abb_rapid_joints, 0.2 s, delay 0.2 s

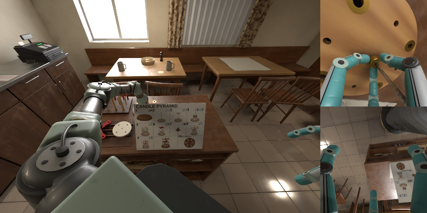R joints 105 45 -75 116 -121 138 114, 403 -205 391, 0 0 -100, 0 100 0, 142, tips 0 -82 147, 71 41 147, -71 41 147. L joints 72 59 -98 55 -91 55 -5, 571 551 44, 32 -7 -95, 90 34 28, 23, tips 0 22 145, 15 -9 144, -17 -10 145. Torso joints 447. Base. Head 37 42. Camera 92 50 669, 59 44 -68, 60 -80 0
T_ROB_R: MoveAbsJ [105.0,44.6,-74.6,115.9,-120.8,138.1,113.7], vmax, fine, tool0;
T_ROB_R: g_MoveTo 142.1;
T_ROB_R: Set_thumb [0.0,-81.8,146.7];
T_ROB_R: Set_index [70.7,40.8,146.7];
T_ROB_R: Set_middle [-70.7,40.8,146.7];
T_ROB_L: MoveAbsJ [72.1,58.9,-98.4,54.5,-90.9,55.3,-4.7], vmax, fine, tool0;
T_ROB_L: g_MoveTo 23.5;
T_ROB_L: Set_thumb [0.0,21.9,145.3];
T_ROB_L: Set_index [15.0,-8.9,143.7];
T_ROB_L: Set_middle [-17.0,-10.2,144.8];
Set_torso [447.4];
Set_base [0.0,0.0,0.0];
Set_head [36.5,42.3];

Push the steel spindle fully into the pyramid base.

T_ROB_R: MoveAbsJ [105.0,44.5,-74.6,115.9,-120.8,138.1,113.7], vmax, fine, tool0;
T_ROB_L: MoveAbsJ [71.8,58.8,-98.3,54.2,-90.6,55.1,-5.0], vmax, fine, tool0;
T_ROB_L: g_MoveTo 36.9;
T_ROB_L: Set_thumb [0.0,24.7,145.7];
T_ROB_L: Set_index [28.3,-15.7,147.7];
T_ROB_L: Set_middle [-19.7,-11.1,145.0];
Set_base [-0.1,0.1,0.0];
